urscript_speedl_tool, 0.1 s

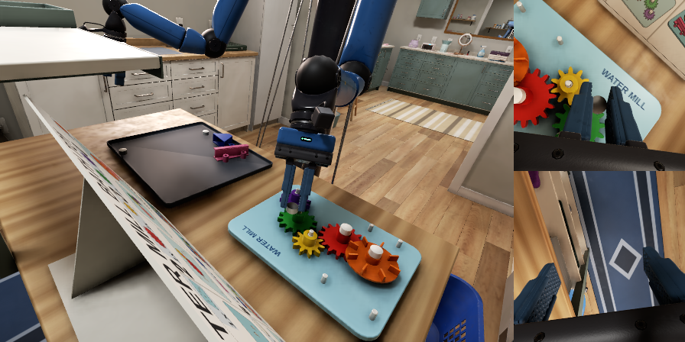R -481 256 990, -17 98 -7, -70 -7 71, 94. L 90 282 376, -12 83 -54, -98 -1 21, 19. Camera 377, 5 51 86, 100 -9 0

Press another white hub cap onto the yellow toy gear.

speedl(in_tool([0.000, 0.000, 0.000, 0.00, 0.00, 0.00]), a=5) # right
rq_move(0) # right
speedl(in_tool([0.037, -0.098, 0.052, 0.15, 0.01, -0.17]), a=5) # left
rq_move(255) # left
